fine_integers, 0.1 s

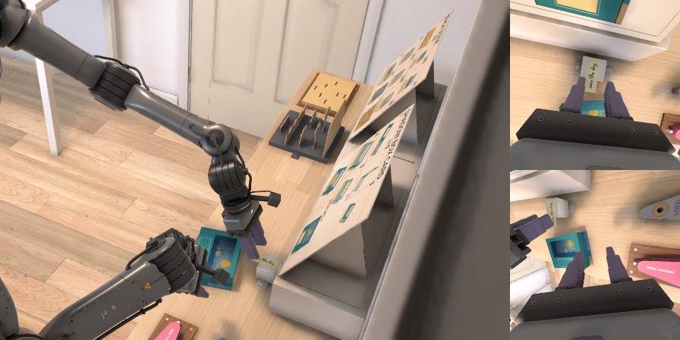R 489 -133 111, 37 31 -88, -27 -87 -42, 40. L 621 -17 83, 36 -21 -91, -50 -86 0, 36. Base. Camera 389 -996 1220, 16 73 -66, 99 -13 9
48857,-13304,11092,-26748,4874,-4453,4000,62122,-1663,8314,28630,-7725,6254,3618,0,0,0

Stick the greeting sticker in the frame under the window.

48780,-13279,11079,-26749,4872,-4434,4000,63331,-1559,8334,28789,-7895,5625,3618,6,0,1
